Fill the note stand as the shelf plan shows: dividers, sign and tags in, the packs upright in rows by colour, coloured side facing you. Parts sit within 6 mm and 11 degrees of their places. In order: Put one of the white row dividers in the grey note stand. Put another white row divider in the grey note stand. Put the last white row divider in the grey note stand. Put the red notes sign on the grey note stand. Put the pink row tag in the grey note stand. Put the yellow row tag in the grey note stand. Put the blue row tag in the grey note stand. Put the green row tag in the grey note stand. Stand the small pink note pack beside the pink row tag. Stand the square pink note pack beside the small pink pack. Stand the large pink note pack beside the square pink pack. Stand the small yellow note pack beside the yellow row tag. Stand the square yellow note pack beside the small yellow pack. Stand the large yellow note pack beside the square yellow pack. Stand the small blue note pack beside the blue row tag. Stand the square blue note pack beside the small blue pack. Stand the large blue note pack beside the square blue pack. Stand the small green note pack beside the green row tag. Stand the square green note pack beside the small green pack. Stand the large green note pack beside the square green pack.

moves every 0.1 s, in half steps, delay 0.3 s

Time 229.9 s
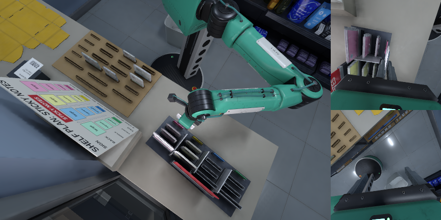C571 R413616497500600499449500586110e445603574 L535663286500600500564500577007e625616305

L573500416
L573500416
L571500416e506502505
L568504420e502502502
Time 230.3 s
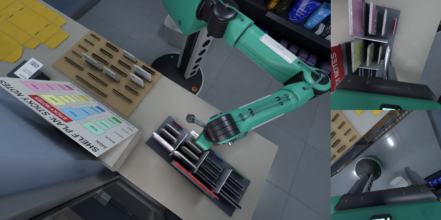C571 R413616496500600499449500586110e445603574 L550663268500600501565500576007e632614311

L559512431e498500498
L548524446e498502498
L529542466
L515556483
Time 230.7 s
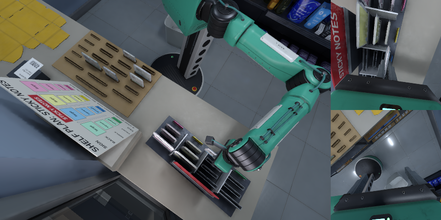C571 R413616496500600499449500586110e445603574 L565664250499600501565500576007e634613313

L506556496
L502544500
L500522502
L500506502
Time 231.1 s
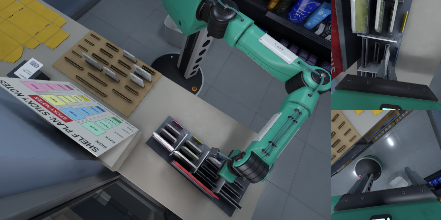C571 R413616496500600499449500586110e445603574 L571674243500600501565499576007e634613312

hold
hold
hold
hold
L500496504
